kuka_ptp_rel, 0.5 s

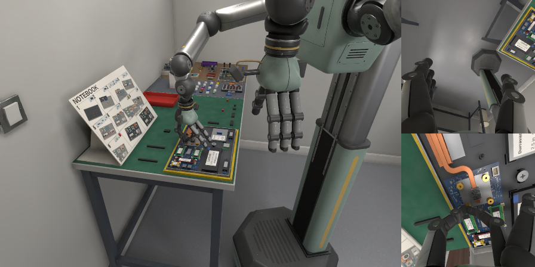R joints 75 20 -103 80 -69 -11 4, 524 -94 46, 0 0 -100, -83 56 -1, 0, tips 0 -10 145, 23 98 133, 0 3 143, -23 98 133. L joints 150 65 -139 128 -84 22 -126, 395 362 359, 0 0 -100, 1 -100 0, 126, tips 0 76 145, 23 -74 147, 0 -74 147, -23 -74 147. Torso joints 890. Base. Camera 615 798 620, -14 -84 -52, -99 17 0

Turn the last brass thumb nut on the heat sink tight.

R: PTP_REL {A1 1.18, A2 1.60, A3 2.63, A4 3.78, A5 -3.41, A6 -0.59, A7 32.51}
R: SET_thumb({thumb_x 0.0, thumb_y -5.4, thumb_z 0.9})
R: SET_index({index_x 0.0, index_y 5.8, index_z -5.0})
R: SET_middle({middle_x 0.0, middle_y 5.9, middle_z 1.1})
R: SET_ring({ring_x 0.0, ring_y 4.6, ring_z -4.3})
L: PTP_REL {A1 0.47, A2 0.57, A3 0.01, A4 0.72, A5 -0.35, A6 -0.11, A7 0.24}
SET_torso({t1 0.8})
